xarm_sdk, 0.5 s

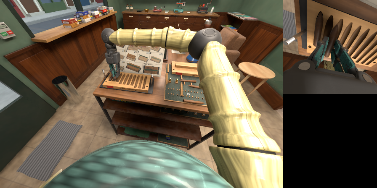R 670 269 80, -15 -1 -99, -4 -100 1, 20. Camera 129 11 492, 66 9 -74, 13 -99 0
arm.set_servo_cartesian([670.3, 269.3, 80.2, 179.2, 8.4, -2.6])
arm.set_gripper_position(150)

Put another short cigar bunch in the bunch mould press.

arm.set_servo_cartesian([681.7, 285.5, 80.5, 179.7, 7.7, -2.6])
arm.set_gripper_position(130)
